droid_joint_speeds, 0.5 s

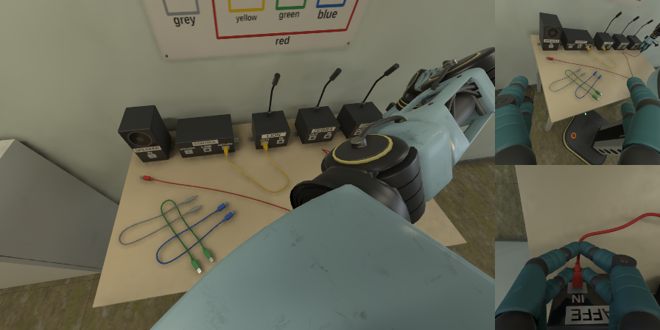R joints 49 104 -111 44 145 -64 -132, 73 -766 47, -3 6 -100, 57 82 4, 0, tips 19 -2 130, 19 7 131, -19 12 130, -19 -12 131. L joints 88 119 -71 126 -26 73 -132, 323 295 362, 31 -81 -49, -81 -49 30, 112, tips 19 66 131, 19 -66 131, -19 -66 131, -19 66 131. Torso joints 651. Base. Head -45 56. Camera 99 -50 579, 40 -40 -83, -71 -71 0

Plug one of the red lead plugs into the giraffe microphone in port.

[0.02, -0.08, -0.03, -0.13, 0.03, -0.05, -0.02, 1.00, 0.000, 0.000, 0.000, 0.000, 0.000, 0.000, 0.000, 0.000, 0.000, 0.000, 0.000, 0.000, 0.00, -0.01, 0.00, 0.00, 0.00, -0.01, 0.01, 0.00, 0.000, 0.000, 0.000, 0.000, 0.000, 0.000, 0.000, 0.000, 0.000, 0.000, 0.000, 0.000, 0.000, 0.000, 0.000, -0.002, 0.00, 0.00]
